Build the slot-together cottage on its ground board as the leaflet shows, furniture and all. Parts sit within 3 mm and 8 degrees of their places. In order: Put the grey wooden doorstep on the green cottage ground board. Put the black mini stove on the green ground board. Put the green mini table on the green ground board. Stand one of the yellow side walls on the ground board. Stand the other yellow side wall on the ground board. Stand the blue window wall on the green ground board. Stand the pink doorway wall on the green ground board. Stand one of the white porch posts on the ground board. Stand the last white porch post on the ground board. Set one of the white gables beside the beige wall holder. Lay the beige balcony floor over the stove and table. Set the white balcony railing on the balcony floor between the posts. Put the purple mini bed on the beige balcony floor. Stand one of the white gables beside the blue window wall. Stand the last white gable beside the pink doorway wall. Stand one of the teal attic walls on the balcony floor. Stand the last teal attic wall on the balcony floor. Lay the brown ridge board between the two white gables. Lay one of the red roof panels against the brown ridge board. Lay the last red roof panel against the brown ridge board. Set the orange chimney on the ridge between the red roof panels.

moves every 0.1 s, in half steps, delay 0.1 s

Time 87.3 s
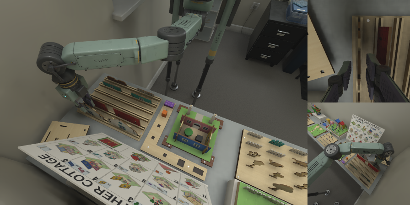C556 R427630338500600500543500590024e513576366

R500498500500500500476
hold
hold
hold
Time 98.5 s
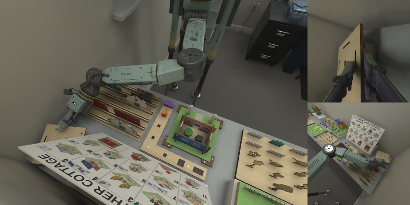C556 R406638318441549436508582557014e531592357

R498474491484500503500
R498474491481500502500
R498472491488500502500
R499462493
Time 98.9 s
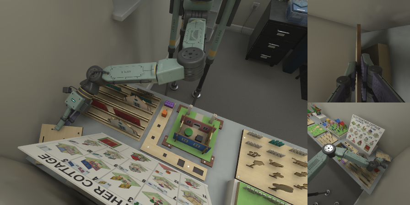C556 R406633316440541431507588546006e531591357

R501434494
R502416499
R500410500
R500418500e504448507
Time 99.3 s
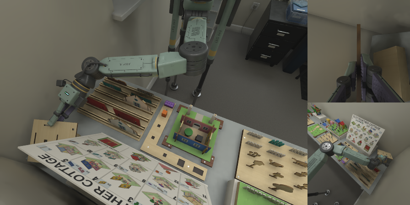C556 R406617316440541431507588547005e532583358

R502442499
R502464499
R500484500
hold
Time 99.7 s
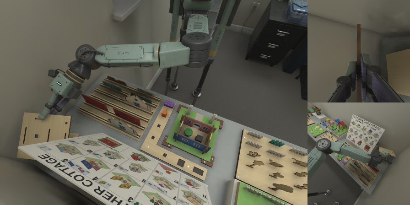C556 R406609316440541431507588547005e533577359

hold
R500500500
hold
B494500500
B483501500
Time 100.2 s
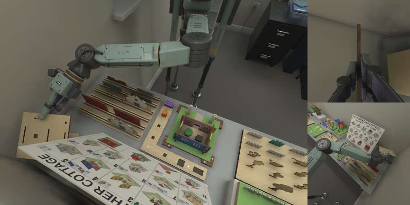C556 R406609316440541431507588547005e533577360

B470501500
B458501500
B448501500
B441502499
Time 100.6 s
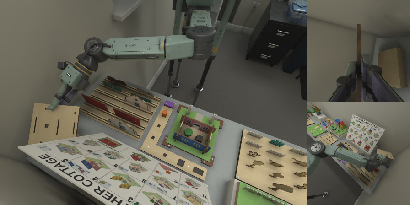C556 R413609330440541431507588547005e540577374

B435502499
B432502499
B431501500
B433501500
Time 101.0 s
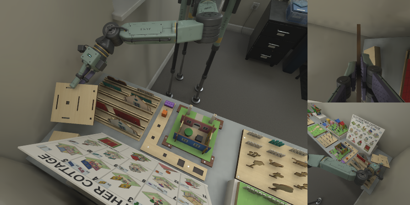C556 R425609356440541431507588547005e552577399

B439501500
B446502499
B456502499
B466501500
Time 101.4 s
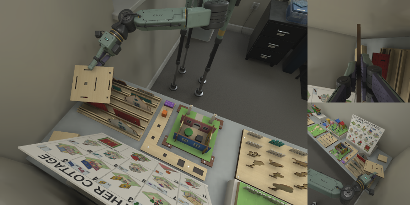C556 R435608377440541431507588547005e562577419

B478500500
B491500500
hold
hold
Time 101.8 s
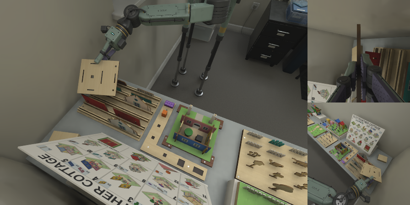C556 R438609382440541431507588547005e565577425

hold
hold
hold
hold
R509500495496492498500
